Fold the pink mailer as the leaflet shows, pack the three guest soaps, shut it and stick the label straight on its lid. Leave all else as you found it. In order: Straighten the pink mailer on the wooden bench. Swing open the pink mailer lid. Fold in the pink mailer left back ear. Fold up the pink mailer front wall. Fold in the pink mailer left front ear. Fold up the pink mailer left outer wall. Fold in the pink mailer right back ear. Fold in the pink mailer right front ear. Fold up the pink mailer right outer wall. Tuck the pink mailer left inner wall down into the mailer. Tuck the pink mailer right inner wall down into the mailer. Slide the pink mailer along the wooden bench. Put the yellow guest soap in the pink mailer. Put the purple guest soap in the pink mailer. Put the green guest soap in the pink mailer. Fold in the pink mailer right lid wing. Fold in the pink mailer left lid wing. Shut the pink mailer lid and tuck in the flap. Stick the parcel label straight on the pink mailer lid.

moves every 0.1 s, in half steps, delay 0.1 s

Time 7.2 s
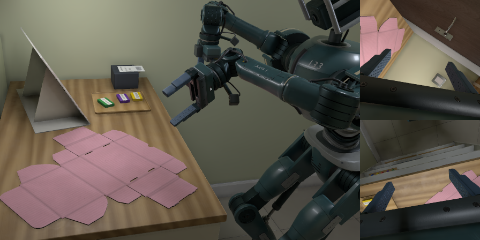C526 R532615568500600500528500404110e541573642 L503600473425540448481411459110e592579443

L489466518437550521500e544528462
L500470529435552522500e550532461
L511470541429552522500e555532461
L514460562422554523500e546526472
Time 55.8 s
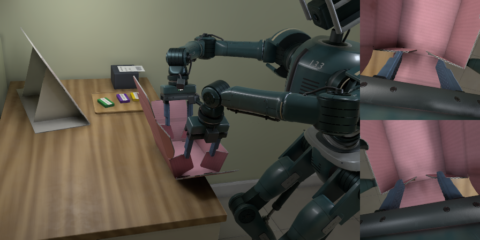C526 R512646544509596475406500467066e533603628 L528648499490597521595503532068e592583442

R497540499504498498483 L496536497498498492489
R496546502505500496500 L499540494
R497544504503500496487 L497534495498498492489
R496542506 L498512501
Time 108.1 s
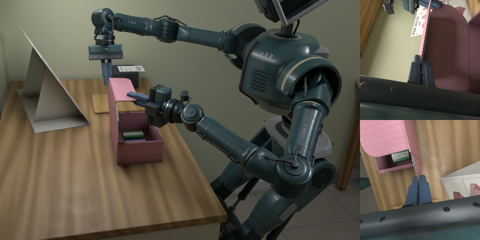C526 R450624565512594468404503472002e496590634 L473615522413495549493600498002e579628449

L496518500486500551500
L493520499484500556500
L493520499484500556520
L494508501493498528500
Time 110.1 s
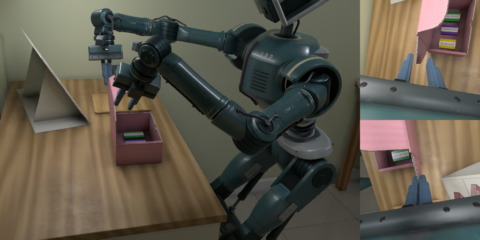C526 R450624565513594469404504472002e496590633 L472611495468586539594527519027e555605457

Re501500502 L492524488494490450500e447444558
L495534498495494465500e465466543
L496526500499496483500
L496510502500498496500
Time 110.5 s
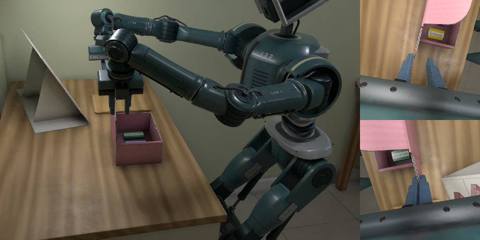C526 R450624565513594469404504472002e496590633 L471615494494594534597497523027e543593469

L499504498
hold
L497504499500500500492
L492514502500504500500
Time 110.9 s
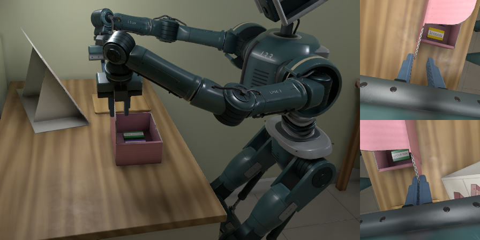C526 R450624565513594469404504472002e496590633 L470617494496594534597495524026e542593470

L486528507498506501500
L487538510
L493538512500502500481
L497524508
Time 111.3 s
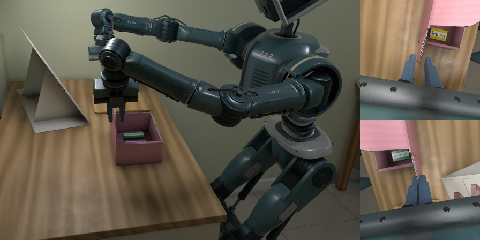C526 R450624565513594469404504472002e496590633 L468623495497594534598496521015e541595472

hold
hold
R503500501498504501500 L503500501500496500500
R509500500498520501500 L509500505498478501500
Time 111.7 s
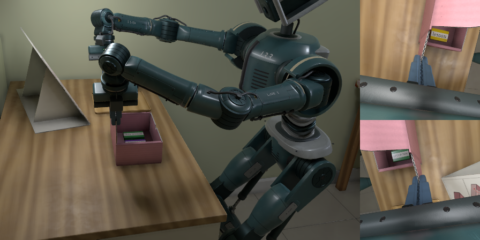C526 R450624565513594469404504472002e496590633 L468625496497594534598496521002e541596472

R519500502499542503500 L517500508499458503500
R527500501498560505500 L526500512500442504500
R532502498496570506500 L528502518500432504500
R535502495496574506500 L528502522501426506500
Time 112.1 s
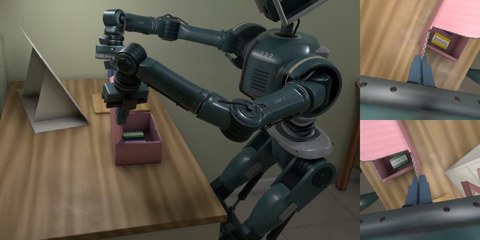C526 R454624565499594467400500505002e497590642 L472625497483594529586499552002e547601464

R535504490494574507500 L527504525502426508500
R536506488492574511500 L526506528502426510500
R535508486490574511500 L525508530504426514500
R534510482488574512500 L523508531505426515500
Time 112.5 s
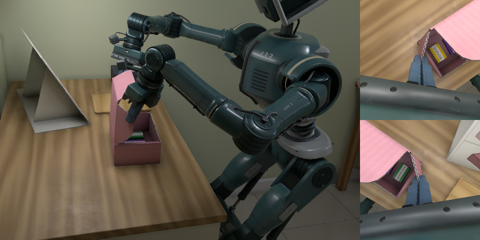C526 R461624564474592470417495555002e499589650 L478626502463592515547505588002e555604457

R531510481486572513500 L519510531506428517500
R526512479483572517500 L513512532508430521500
R520516477480570518500e489494459 L507514530509432524500
R513518481476560520500 L503516525511440528500
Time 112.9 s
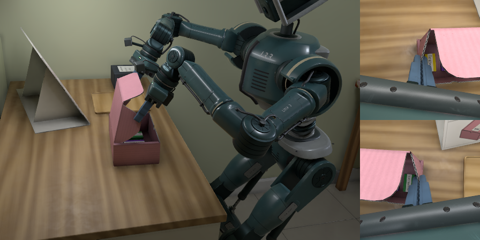C526 R467627560451585481457495590002e498588647 L481628509447585494496505600002e555607457

R508522483477548526500 L500520520508452532500
R501534488477534540500 L496532511501468546500
R497544495478520552500 L495542504496480557500
R497538499484508545500 L498536501495492546500
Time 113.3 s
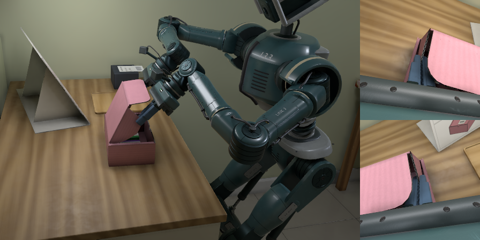C526 R469632556427567486485505599002e496590639 L481633513429567478467496594002e553614460

R496524502490502527500 L500522500495498527500
R496516502494502516500 L499512503494500516500e501474488
R497516504496502515500 L499512503496500515500e489424485
R498516501497500517500e498506492 L499512507497502517500e478384490
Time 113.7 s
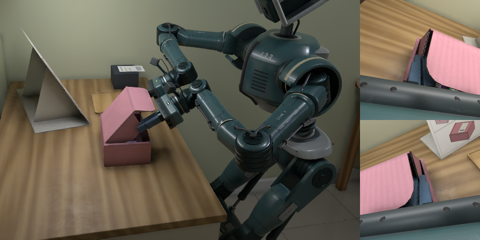C526 R469636556415549484486508599002e496596638 L481638513417550474466493594002e556618459

R498514501499498516500e498500490 L501512502496502515515e470360507
R500510500499498512500e497500493 L502508495498502510500e477388517
Re497500495 Le492444511
L519496498497504499500
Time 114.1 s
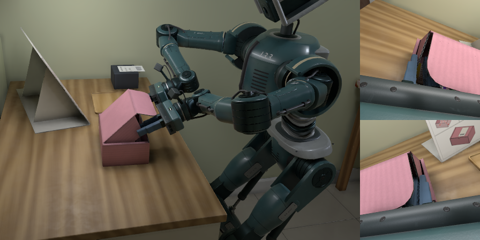C526 R469639557410540482484508598002e496597636 L481640513413541474468492594016e552593459

L544482504491510495500
L551476481488522488500
L542476449487536477522
L524476442487546468500e633446429
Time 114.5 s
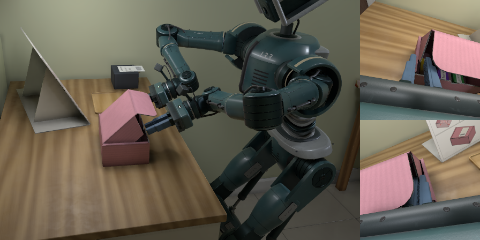C526 R469639556410540482484508598002e496597636 L488637512412543479475498597017e557589455

L506470466488554464500e610438457
L493468486489554463500e574438483
L490468493491552467500
L489470496492548468500e518462505
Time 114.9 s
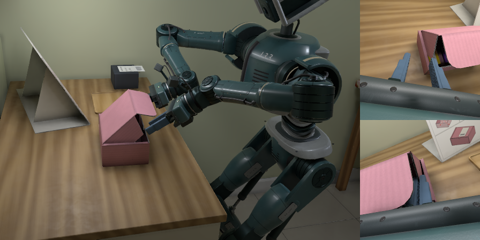C526 R469639556410540482484508598002e496597636 L490631503425566507516508598039e579577445

L489470496492546468540e497480508
L488472503490550465540e473494513
L487472510489556463540e449502519
L489474518490560460540e428500531
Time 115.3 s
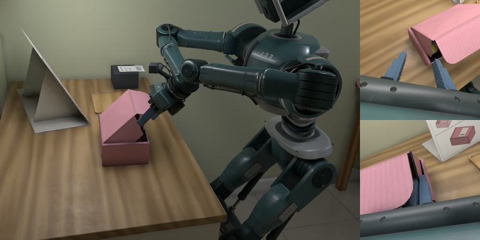C526 R469639556410540482484508598002e496597636 L488624503448582525551506586058e580572447

L489474527489560459532
L489476534489558463500
L488482536492548468500
L488490532493538475500
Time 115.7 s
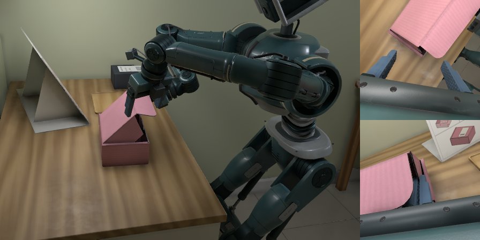C526 R469639556410540482484508598002e496597636 L485619508485593533581492558094e563570456

L488494530492532479500
L484500536493530481500
L476514553494530478500e429504588
L470524567492530479500e426508607
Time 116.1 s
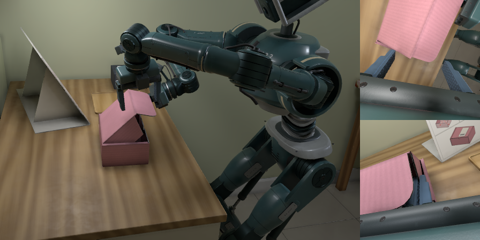C526 R469639556410540482484508598002e496597636 L482618516508595530591480538095e549570469

L468528568494526483500
L474524552495518489500
L486514526
hold
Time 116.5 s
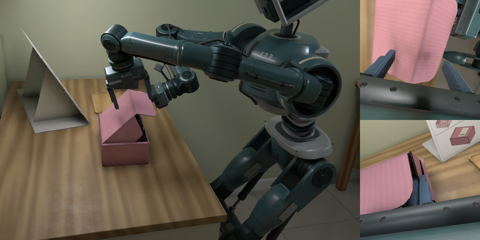C526 R469639556410540482484508598002e496597636 L476623528524594523593471523095e535574490

hold
hold
L499512503499500503493
R500500500498500501515 L501526506500502504500
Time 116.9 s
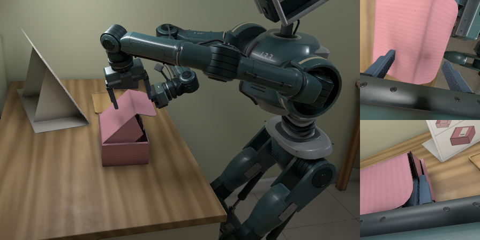C526 R469639556410540482484508598002e496597636 L476623528523595523593472524093e535574491

Re500492496 L501534506499502507500
R503498501500500500500e499478494 L501530506499500507500
R522486510507494501500e501460502 L500518504
R536472525518486500511
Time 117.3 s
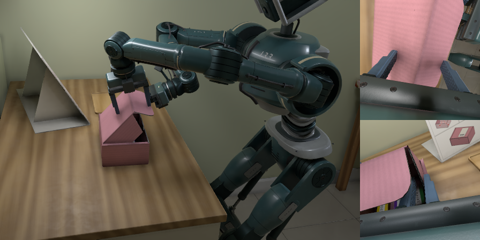C526 R469638557410540482484507598017e496595636 L476629530519596522594476523088e535575489

R518466549533476500500
R491466562548466499500
R476466553560456501500
R476470538568450499512e544426570 L500504500499500503500
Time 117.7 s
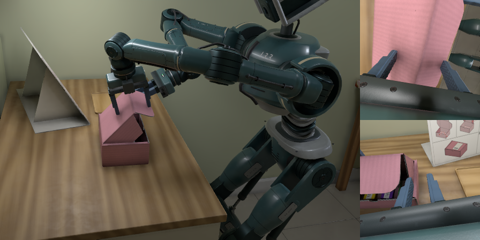C526 R471632567414546476465481592028e499584647 L476629530519596522594476523088e535576488

R477472535575448500500 L500510500497500512500
R476476544578448501500 L502514499495500522493
R476488566578448501500 L502516499491500533500
R474498587577448504500 L500516500490500540481
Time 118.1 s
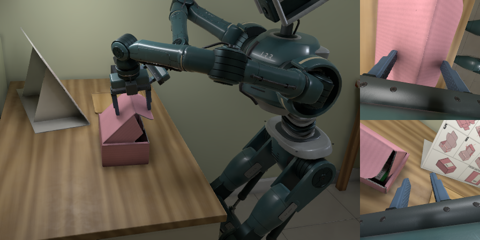C526 R466626576424559475437441551040e508570660 L476631530508598519596488524083e537574485

R478506609572448508500e559516589 L498514501490500544500
R484512622566452509500e563564607 L497514499490502544490
R496514632548466508500e578604616 L496514500488500545490
R507514638528480509500e604616610 L496514500489500543490
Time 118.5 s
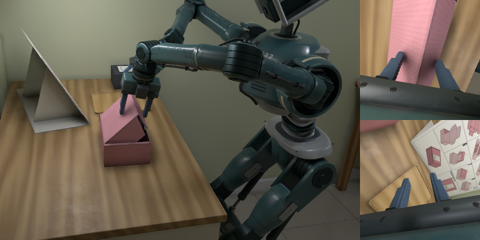C526 R462627599428567481432426494040e520573678 L476634529476596512595521523060e545568476

R519514639513490509500 L501514502492500535490
R525516638503496507500 L510516502494500525490
R529516637499498507500 L515522504496500515500
R529516637496498506500e667610526 L518524505497502508497
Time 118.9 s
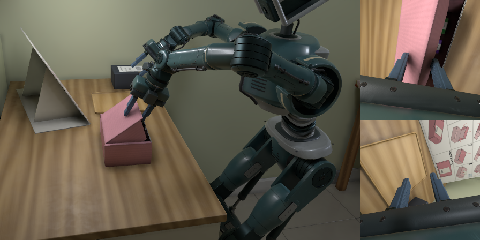C526 R466631628426565481437424484040e547597699 L477637530454589506587544521045e549563473

R527516638497498508500e655596501 L515522504
R527514638497498508500e636576483 L510518502501500497496
R527514638499498507500e615550477
R528514635499498507500e594536474 L504508500501500497515
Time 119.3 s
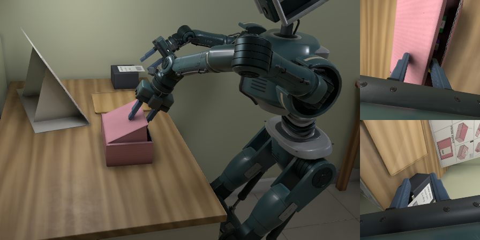C526 R472633654424561478441421485040e579617700 L479641530452588506586546520041e549564473

R526514627499498507500e568528475 L509512500500500491500
R523512611499498507500e547524478 L512518501502498486512
R512508569 L510526502504498485500
L511536504504500485500
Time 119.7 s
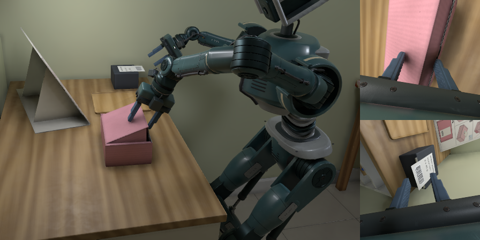C526 R478636682421556476446417486040e595623695 L481643531457590507589540522058e549564473

L508540503503500488500e487516506
L503534501
L500500500500500496500
L492462497504500498460
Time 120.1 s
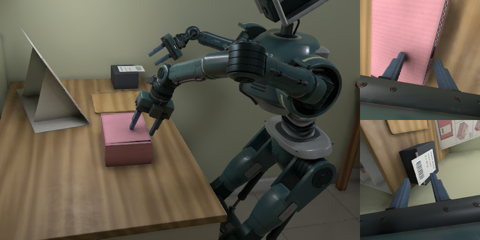C526 R478636684421556476446417485040e595624695 L483650531463593508591534522058e547567474

L472440493509500500460
L452440487515498500460
L440446484519498498460
L437452483519498498463
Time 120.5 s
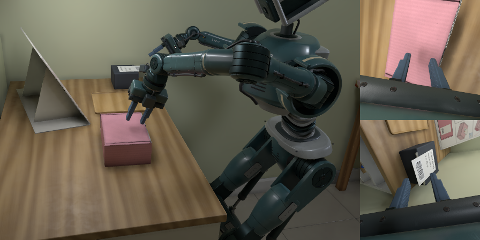C526 R478636683421556476446417485040e595624695 L476638530464592515591531525032e548567471

L435452484520498500500
L435452484520496500500
L435454484520496500500
L442458485518498500500
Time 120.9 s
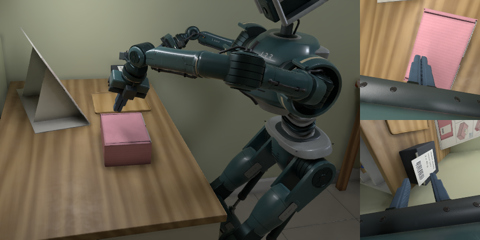C526 R478636683421556476446417485040e595624695 L462628526465589528591526531000e546572471

L464474490
hold
hold
hold
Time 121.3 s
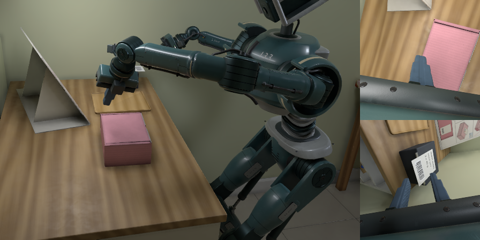C526 R478636683421557476445418485040e595624695 L456624525465588533591524533000e543575474

R483524501498500505500
R465544501496500511500
R457544498498500510500
R458528495499500507500e471510505
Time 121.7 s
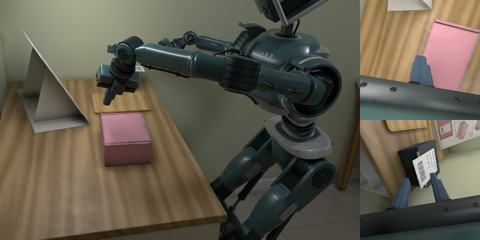C526 R475641684419553475449415486040e594625695 L456624525464588533591524533000e543575474

R460514490e466504507
R462506489498500501460
R477502493
R492500497
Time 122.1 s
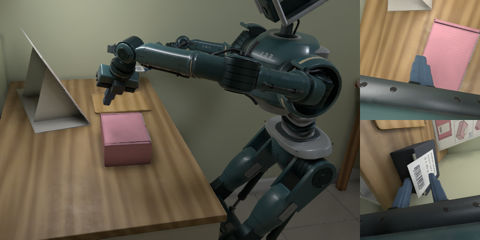C526 R465645682417550475451414487030e587626696 L456624525464588533591524533000e543575474

R503484501
R505466502
R512452503e504498500
R520442504e510502498
